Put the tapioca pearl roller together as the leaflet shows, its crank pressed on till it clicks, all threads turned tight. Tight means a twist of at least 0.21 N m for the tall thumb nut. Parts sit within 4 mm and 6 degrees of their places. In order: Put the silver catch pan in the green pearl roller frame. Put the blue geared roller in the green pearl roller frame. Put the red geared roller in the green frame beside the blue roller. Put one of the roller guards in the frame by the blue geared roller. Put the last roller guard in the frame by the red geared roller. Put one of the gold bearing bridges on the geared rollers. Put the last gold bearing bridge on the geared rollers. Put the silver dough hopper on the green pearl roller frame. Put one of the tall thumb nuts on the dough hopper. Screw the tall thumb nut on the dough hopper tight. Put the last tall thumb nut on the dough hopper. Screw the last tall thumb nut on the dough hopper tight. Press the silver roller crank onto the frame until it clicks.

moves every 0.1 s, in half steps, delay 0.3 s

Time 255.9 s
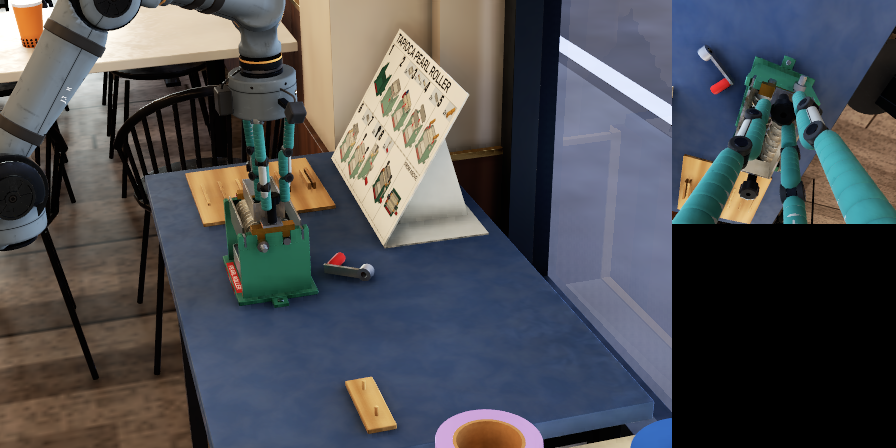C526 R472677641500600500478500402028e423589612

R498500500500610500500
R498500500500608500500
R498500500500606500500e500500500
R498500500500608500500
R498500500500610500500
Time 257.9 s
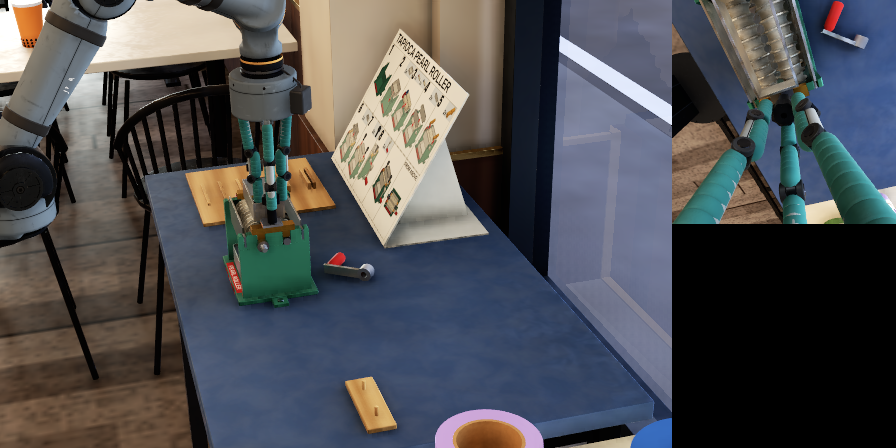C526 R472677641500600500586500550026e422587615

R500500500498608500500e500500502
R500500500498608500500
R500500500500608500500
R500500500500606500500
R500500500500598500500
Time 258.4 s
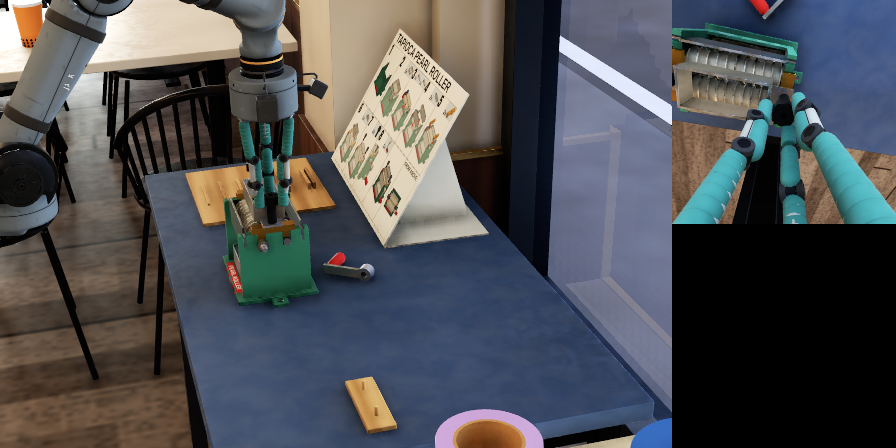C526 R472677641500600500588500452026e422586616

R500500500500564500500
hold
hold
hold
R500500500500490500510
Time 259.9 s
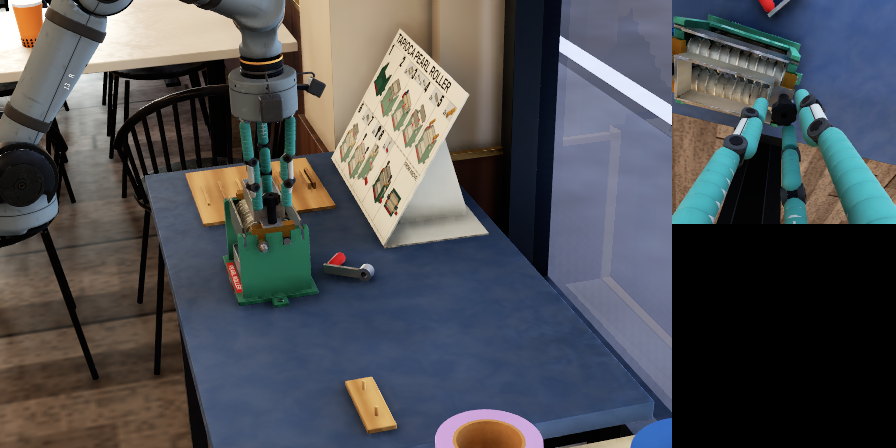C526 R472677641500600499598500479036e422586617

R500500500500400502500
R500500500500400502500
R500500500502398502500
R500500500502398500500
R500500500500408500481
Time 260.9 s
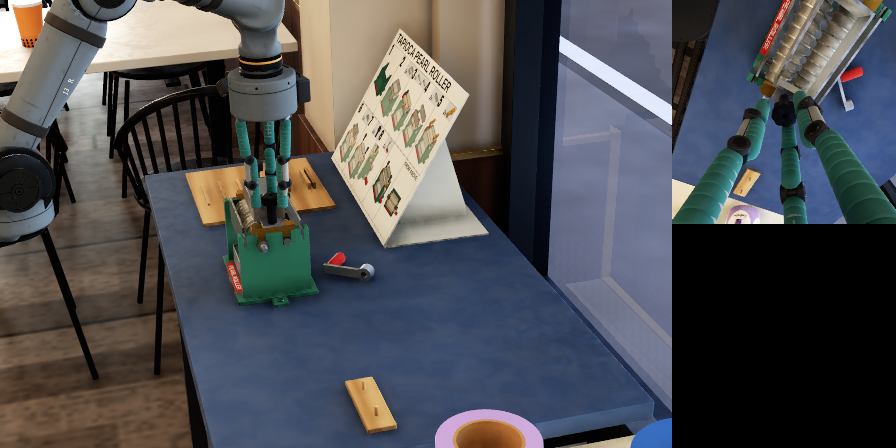C526 R472677641500600500508500600029e422587614

R498500500500604500500
R498500500500604500500
R498500500500604500500
R498500500500602500500
R498500500500604498500
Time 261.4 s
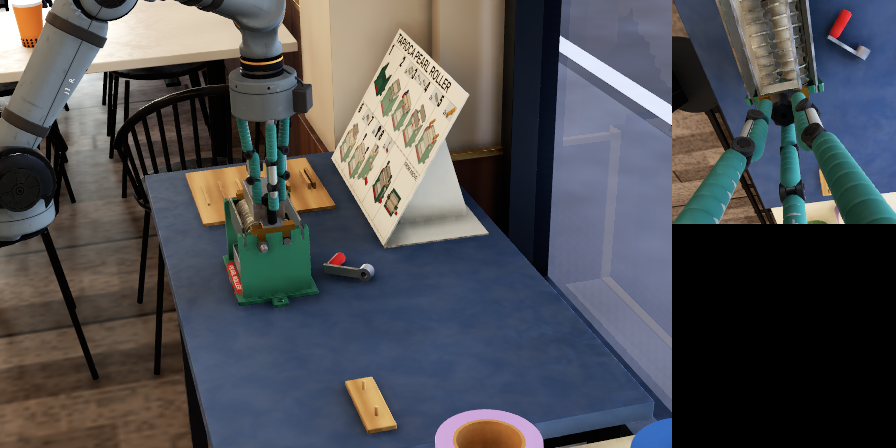C526 R472677641500600500579500562026e423587615

R498500500500604498500
R498500500500598500500
R500500500500492500500
hold
R500500500500480500500
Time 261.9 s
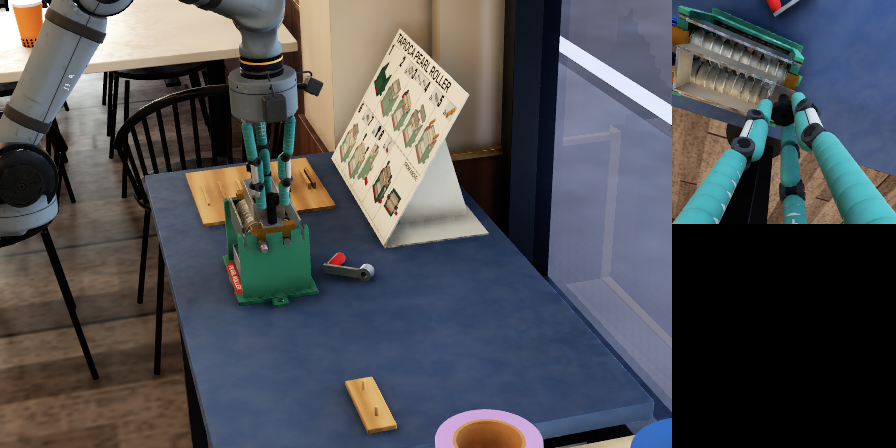C526 R472677641500600500595500470026e422586616

hold
hold
R500500500500524500500
R500500500500550500500
R500500500500562500500
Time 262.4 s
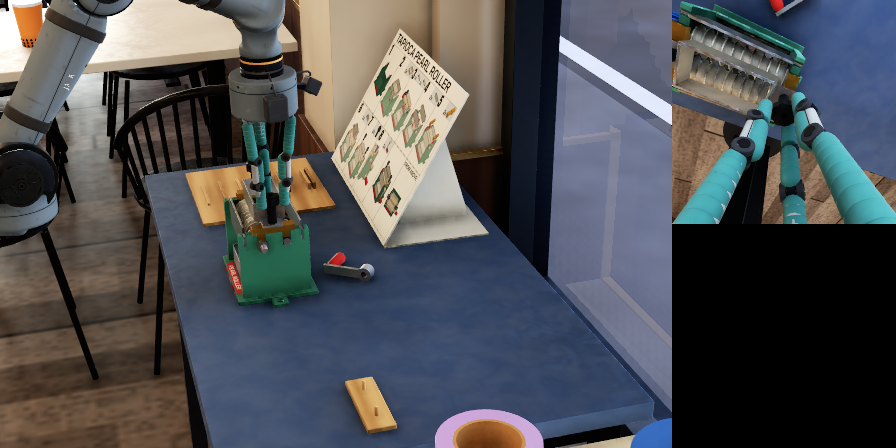C526 R472677641500600500598500482026e422586617

R500500500500564500500
R500500500500562500500
R500500500500558500500
R500500500500538500500
hold
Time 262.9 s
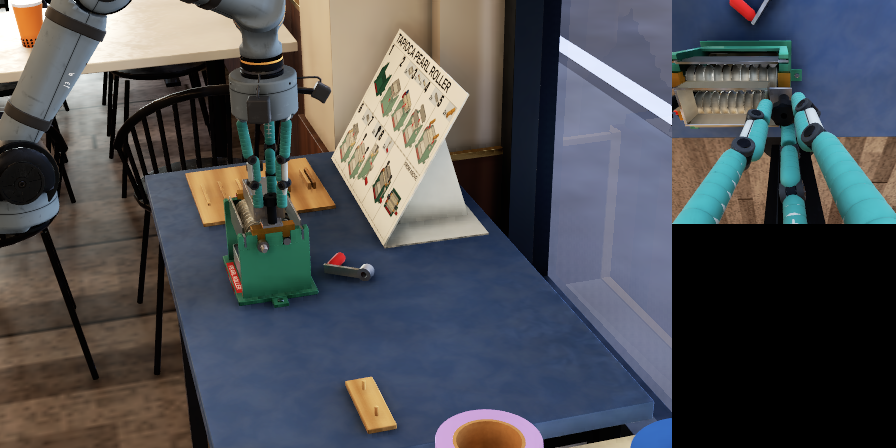C526 R472677641500600500579500439026e422586618

hold
R500500500500502500512
hold
hold
hold
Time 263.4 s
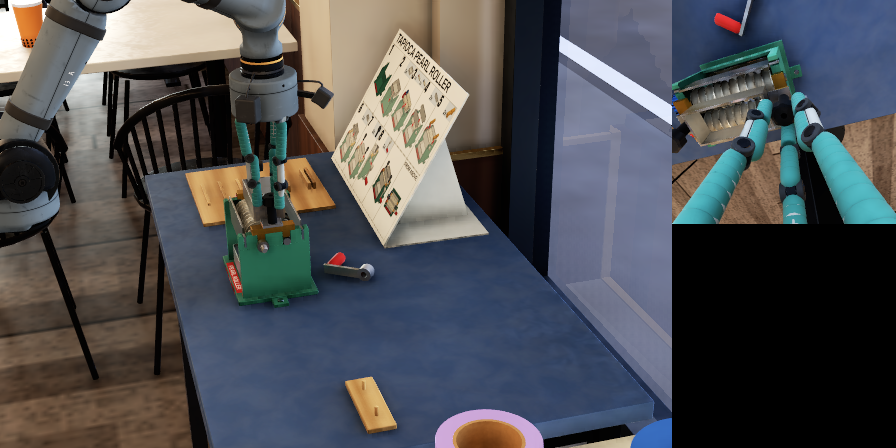C526 R472677641500600500565500424026e422585618

R500498500
R500492500
R502484500
R507470505500496500500
R516458513500492500505
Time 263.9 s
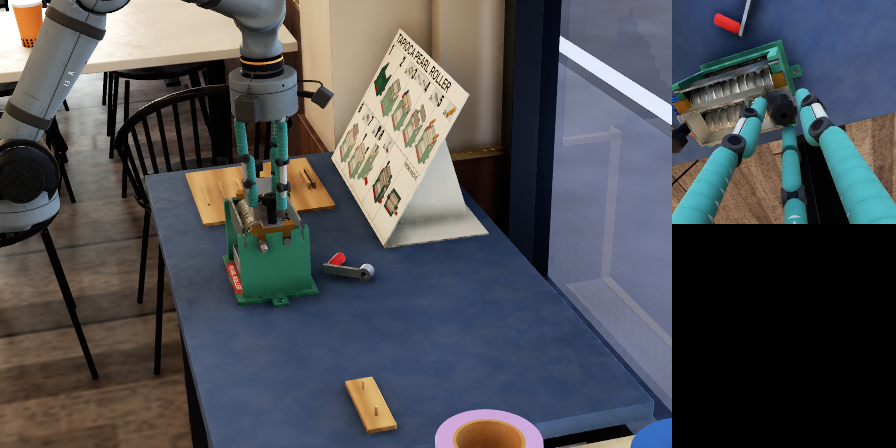C526 R472677641500600500564500423038e421585618

R536460529500484500500
R553472542500478500500
R570500553500474500500
R577530558500472500500
R573558558500472500500
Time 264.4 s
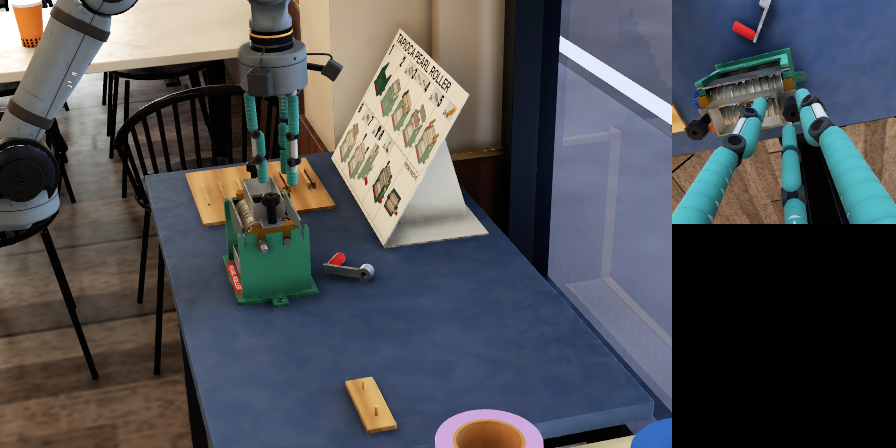C526 R478668645500600500571500429038e423587620

R560578551500474498500
R544590540501478496500
R527598531501482496500
R511598520502486498500
R498590512502490498500
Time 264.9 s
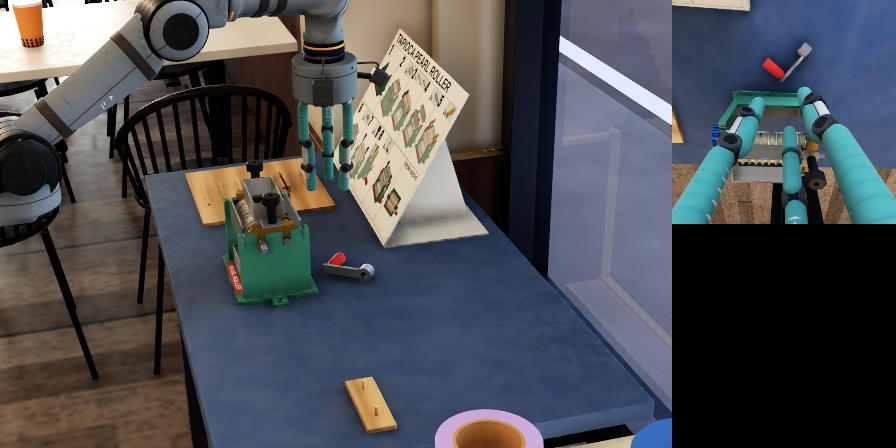C526 R495681659499600500586501449043e441608635

R491572503e501508492
R487554502500496498500e497504491
R490536498
R494522501
R498510500
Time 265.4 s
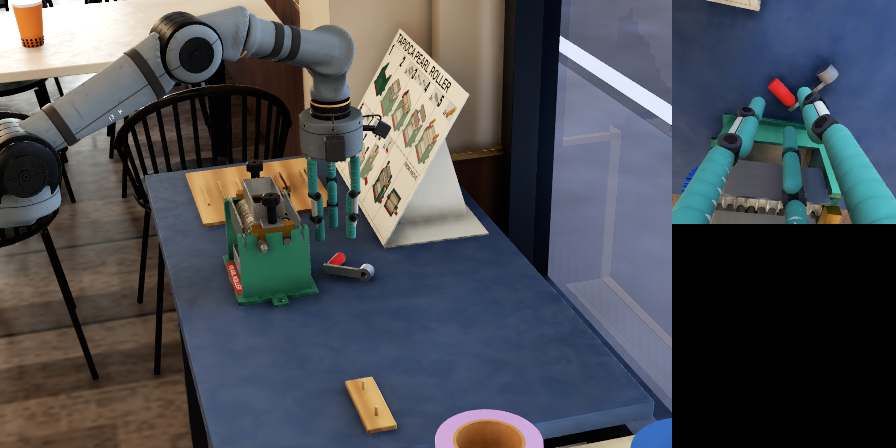C526 R496704663499600499590500457043e445617638

hold
hold
hold
R500510502
R499520504500502500500
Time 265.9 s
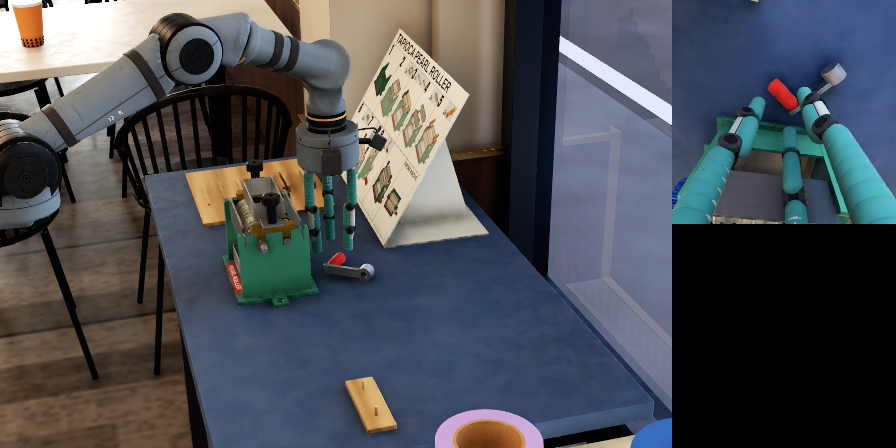C526 R495708663500600499591500458043e445617637

R497530504
R498534502
R500528500
R500520500
R500514500
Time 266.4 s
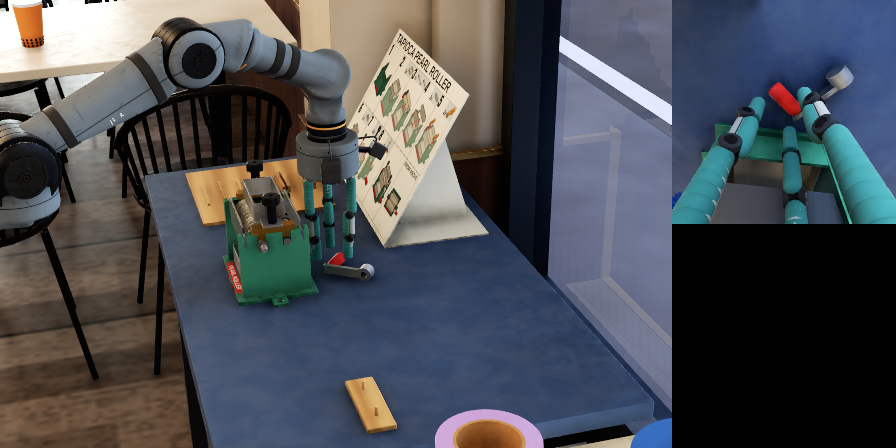C526 R494713664500600499591500458043e446619638

R500508500
hold
hold
R500500500500500500477
hold
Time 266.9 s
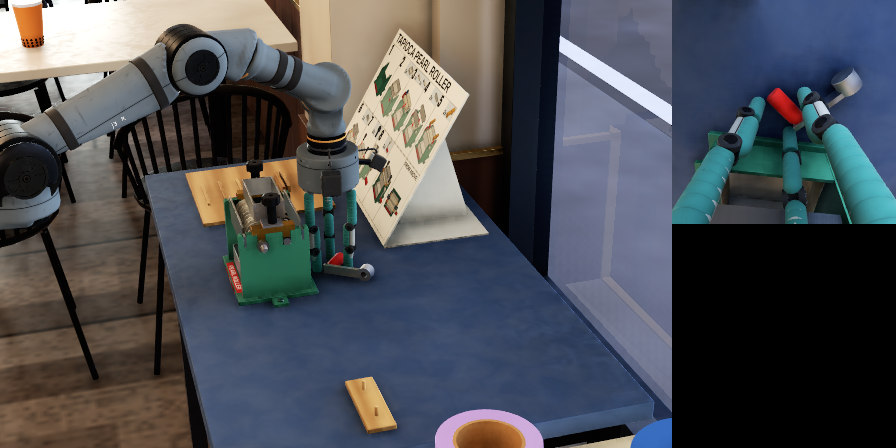C526 R495717664500600499591500458043e447622638

hold
hold
hold
hold
hold
hold
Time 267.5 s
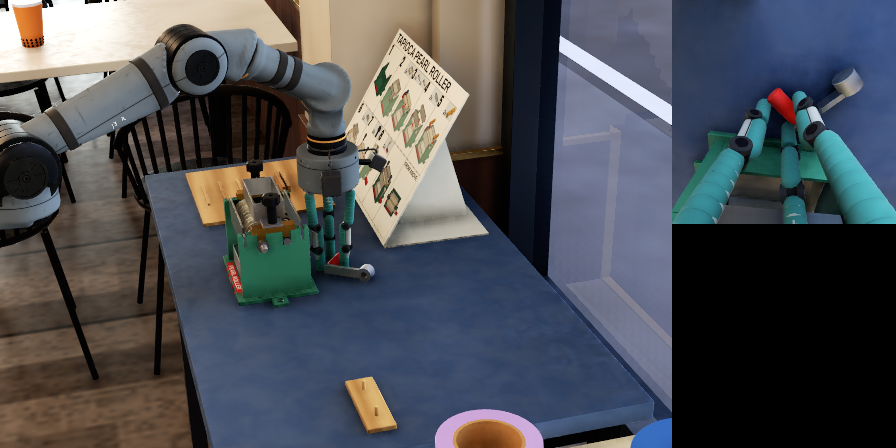C526 R495717664500600499591500458029e447622638

R500500500502500500490
hold
hold
hold
hold
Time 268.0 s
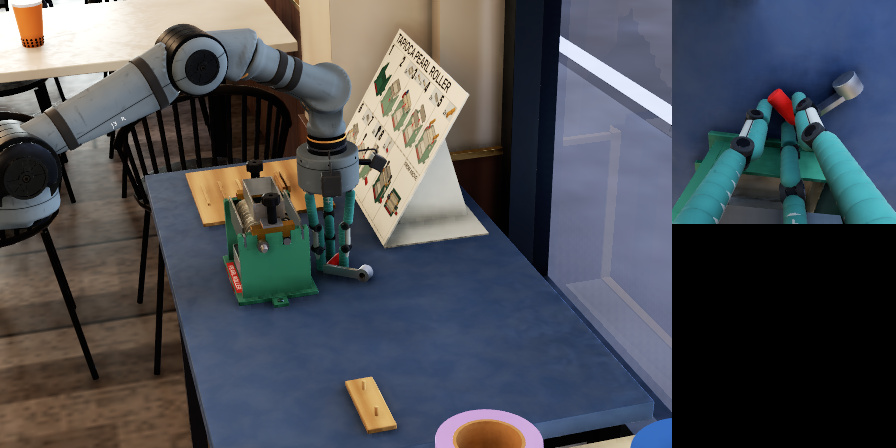C526 R495717664500600500591500458027e447622638

R500494500
R500482500
R500458500500496500500
R498436498498490500500
R498410498498484498500
R499392496500476498500
R499380492500466498500
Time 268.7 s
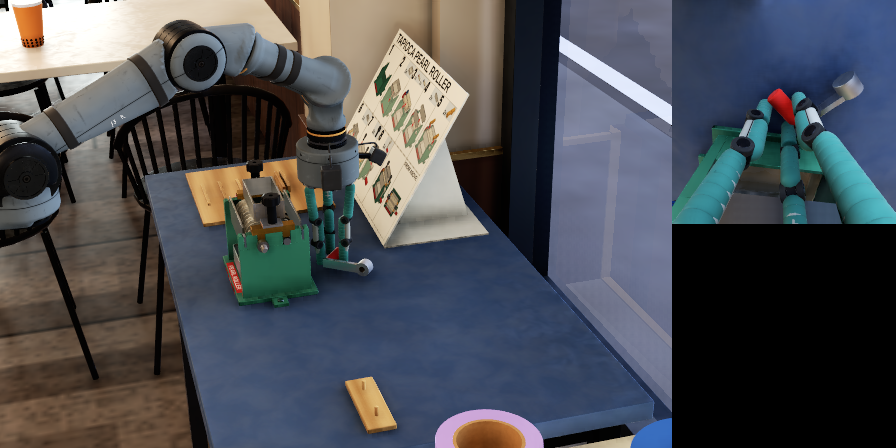C526 R495713664500600500591500459027e446619637

R500376486499458496500
R497380481497446493500
R496384477495434491500
R495392471494424491500
R494404464492418490500
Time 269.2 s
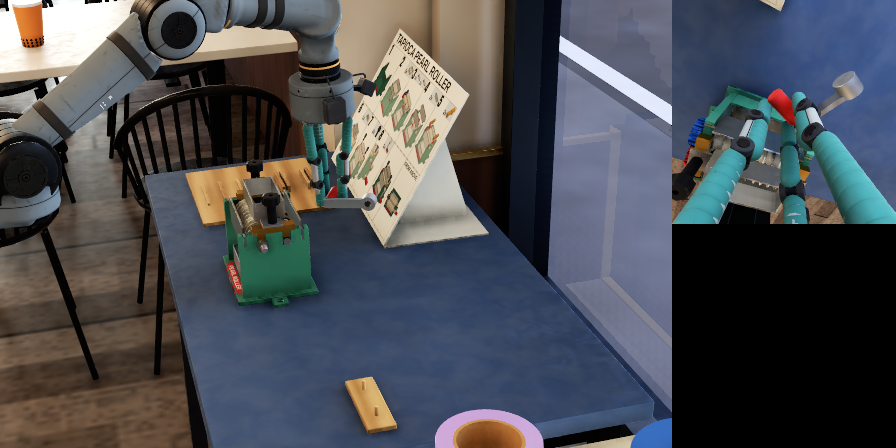C526 R495683662504600501599497484027e440606634

R495422460492414488500
R495438459490412488500
R493450458488412488500
R494462456486412485500e466470449
R492474456484414485500
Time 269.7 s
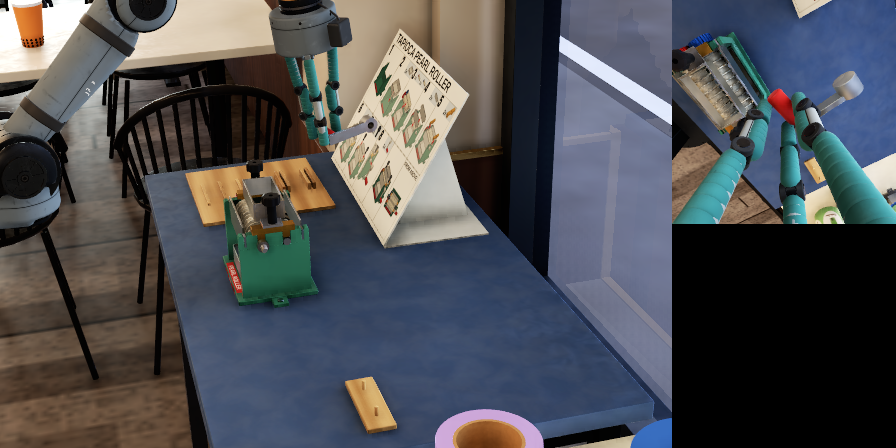C526 R493655653514599502583487554027e431594627

R492482456482414487500
R493490458480414486500
R493498460478414484500
R491506458476416484500
R489514459475416483500
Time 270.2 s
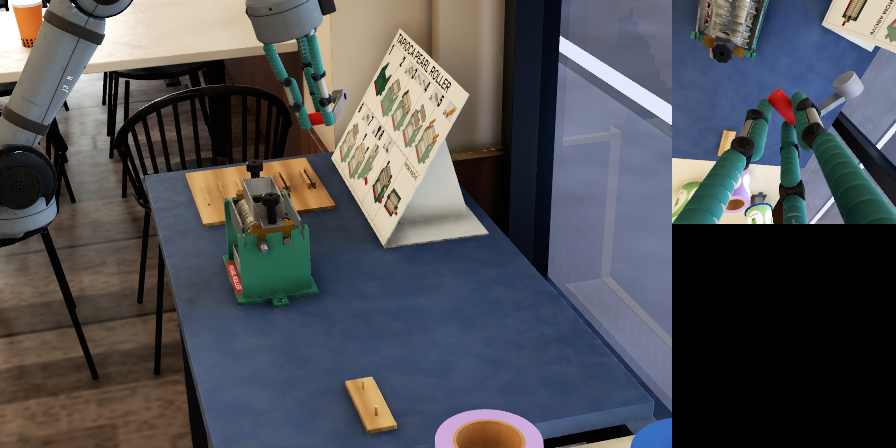C526 R491646641525597504513492599027e421585613

R490524464474416485500
R492534466472418485500
R491548468469418482500
R488560474469420482500
R489574482469426482500
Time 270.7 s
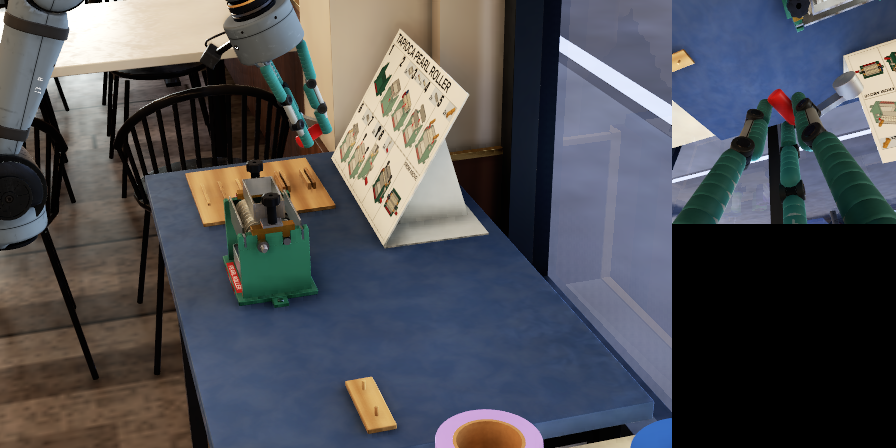C526 R489649630536593507437519576027e410580600

R490588488470432485500
R492592497474444487500
R493588503479456490500
R492574509485470493500
R494558511491480494500
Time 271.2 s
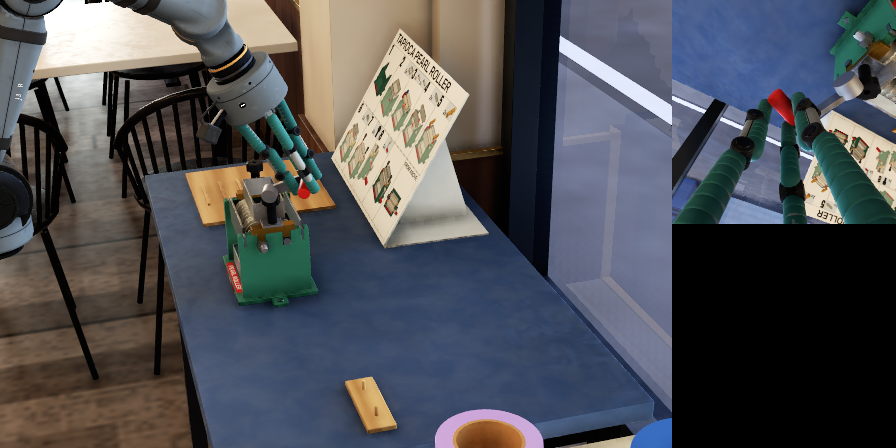C526 R487667624545589509411545506027e405579593

R494538509494488497500e515516507
R495524505498494500500
R498510500
hold
hold
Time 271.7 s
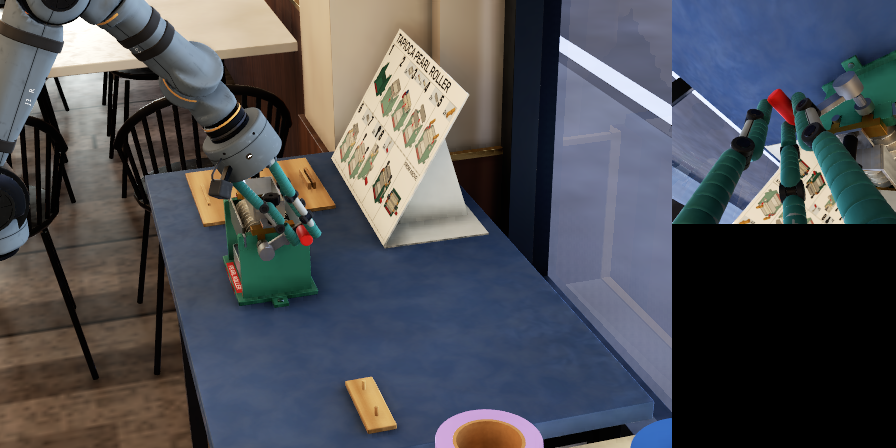C526 R486686626549587510417550476027e411583596

hold
R500500500
hold
R501500504
R501500506
R501502506
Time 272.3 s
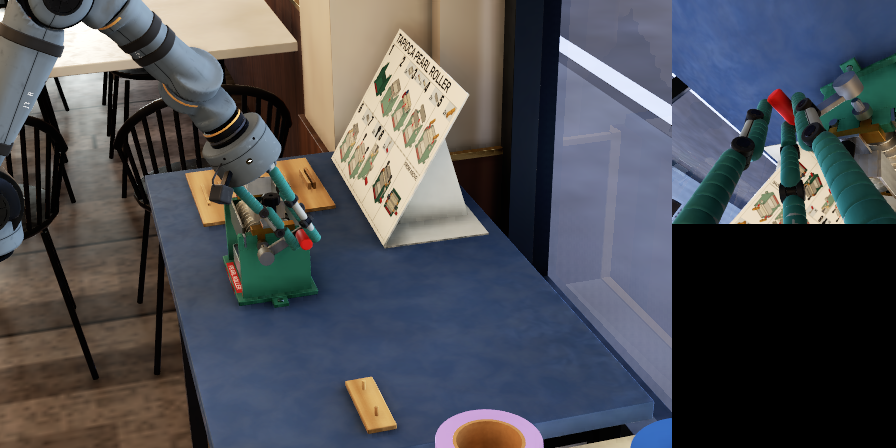C526 R485687626549587510417550475027e411584596

R499502508
R496500509
R496498511
R498498512
R498500510
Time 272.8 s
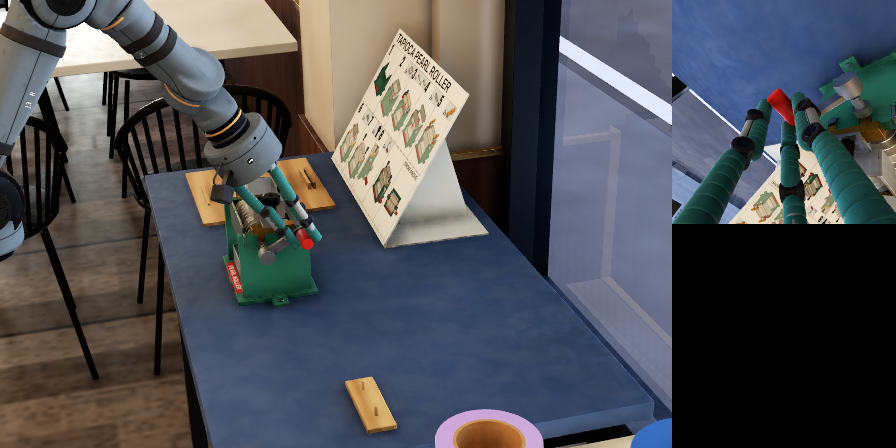C526 R486687627549587510417550475027e412584597

R496502511
R496502511
R496500511
R496500509
R496502509
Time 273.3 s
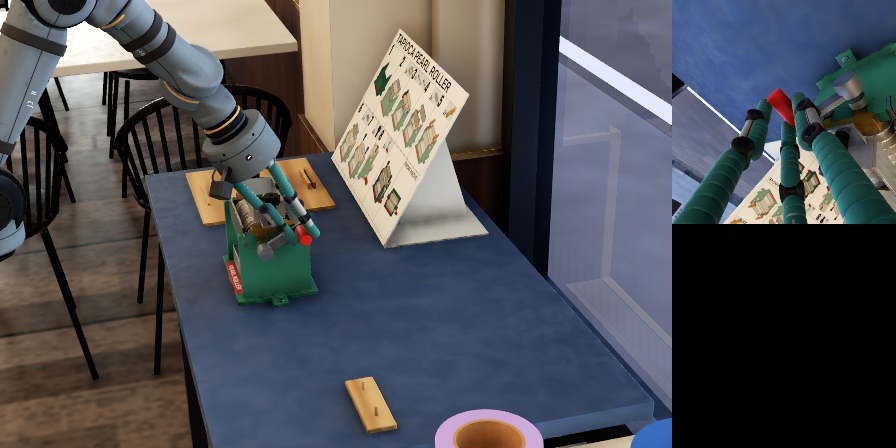C526 R485687630549587510417550475027e412584599

R500500500
hold
hold
hold
hold
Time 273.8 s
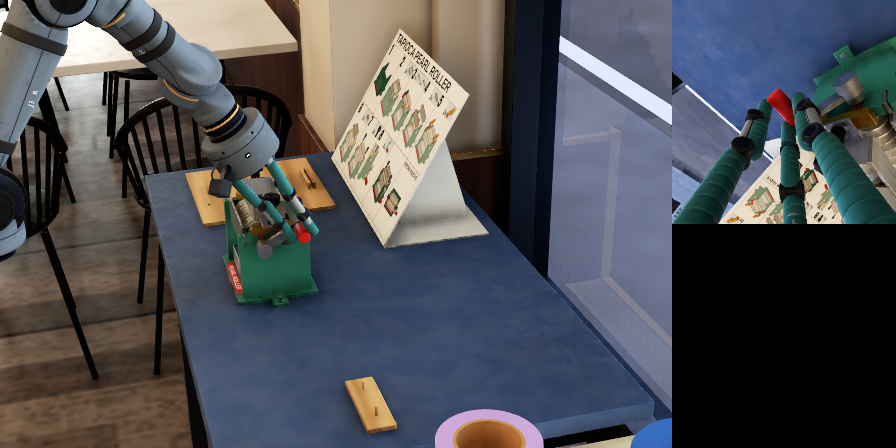C526 R485687631549587510417550475027e412585599

hold
R500502498500500500500
R501502496
R501502492
R502502488
R500500500
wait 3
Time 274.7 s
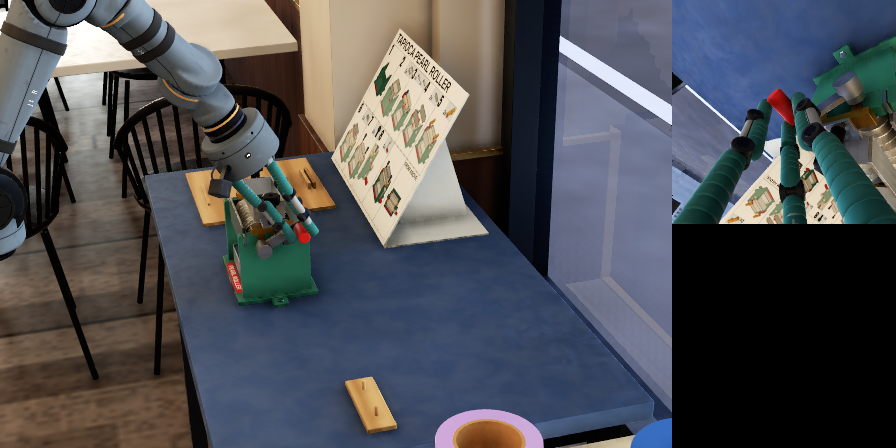C526 R484687631549587511417550475027e411584599

hold
hold
R500502498500500500517
hold
hold
hold
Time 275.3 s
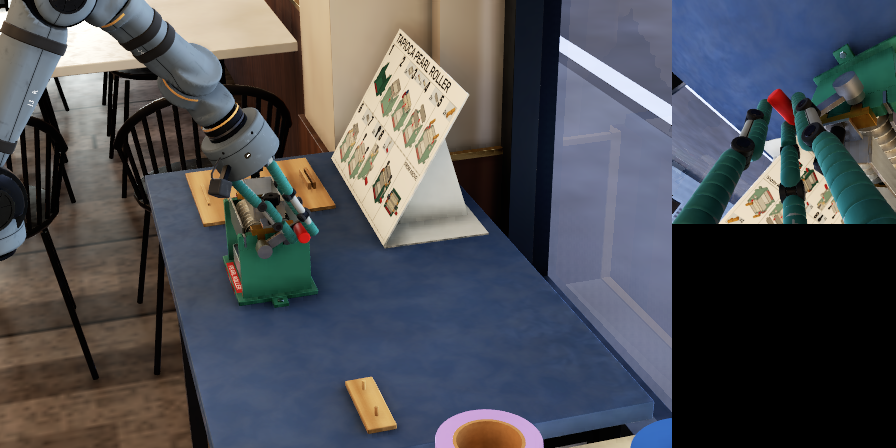C526 R484687631549587510417550475027e411584599

hold
R499500506
R497498504
R493492503
R490482500
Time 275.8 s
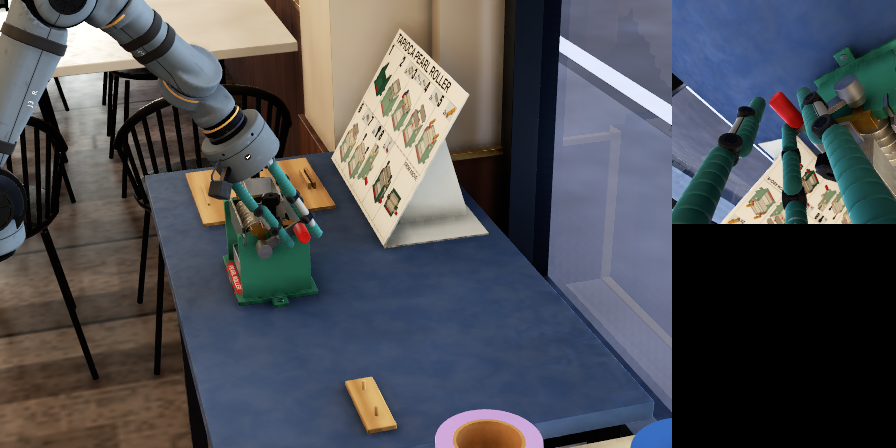C526 R485687631549587510417550475043e412585599

R485462493
R483444483498500500509
R485426473
R485418469500500500516
R488420467
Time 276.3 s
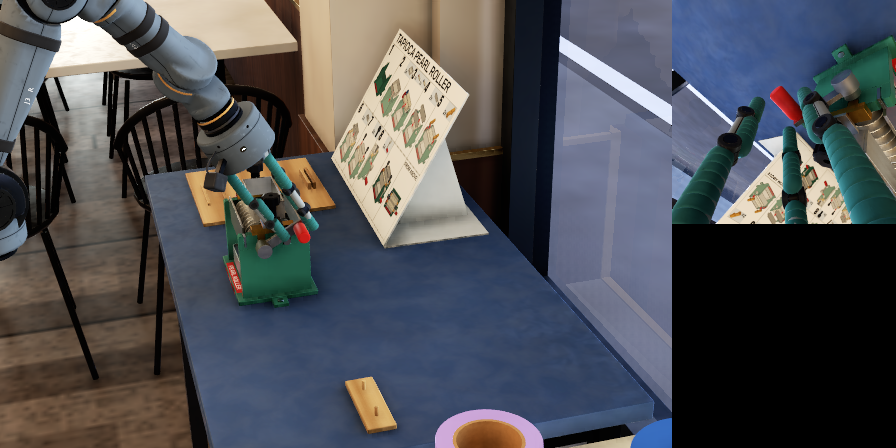C526 R483682630549586511417550475044e408582597

R491430470
R494450479
R498472489
R501488494
hold
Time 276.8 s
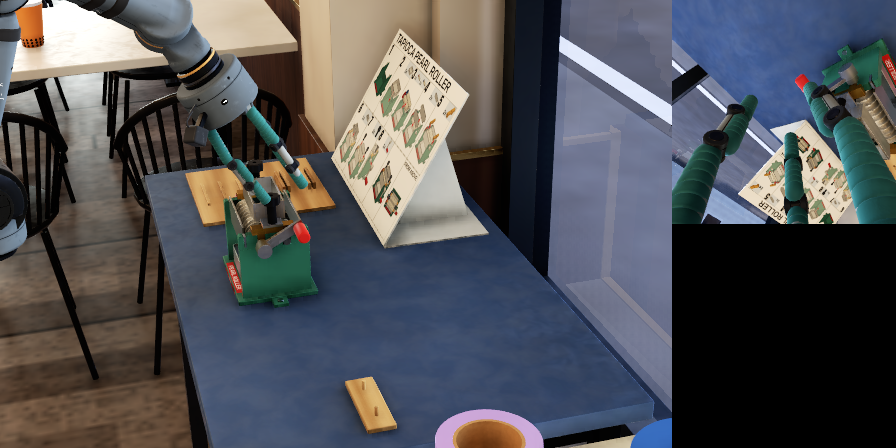C526 R478662622549586511417550475060e395576587

hold
hold
hold
hold
hold
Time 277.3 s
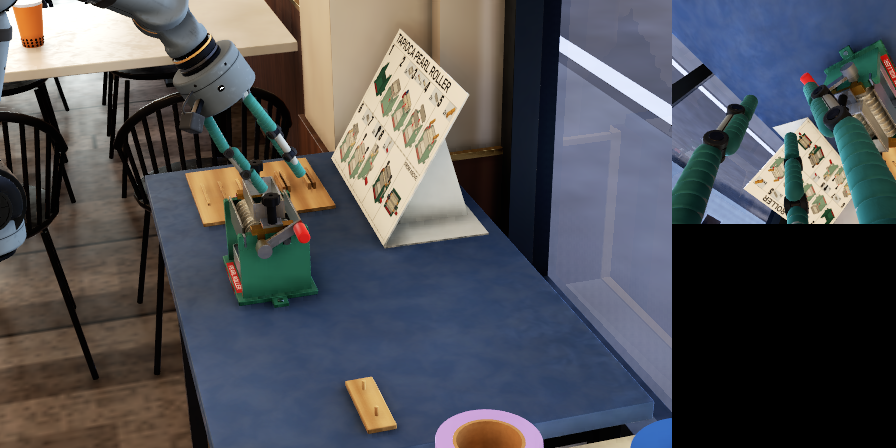C526 R478658621549587511417550475060e393576586

hold
hold
hold
hold
hold
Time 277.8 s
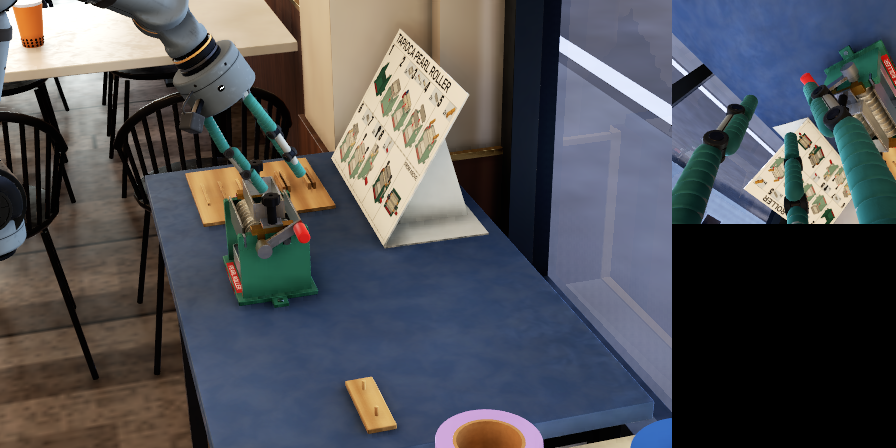C526 R478658621549587511417550475060e393576586

hold
hold
hold
hold
hold
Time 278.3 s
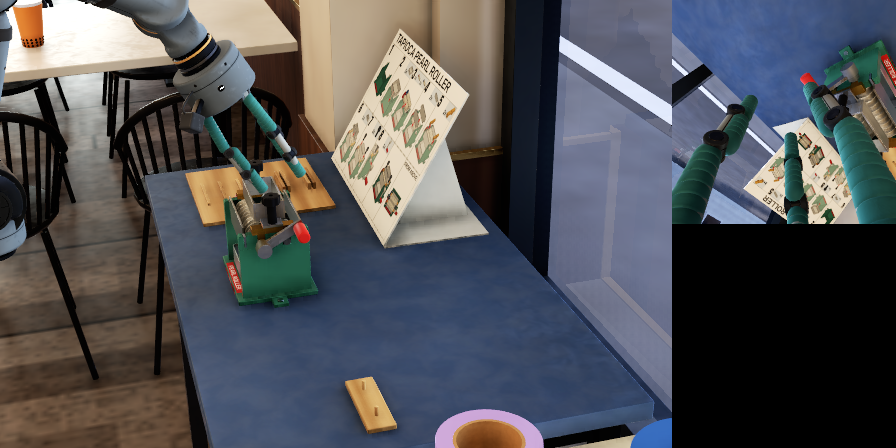C526 R478658621549587511417550475060e393576586

done
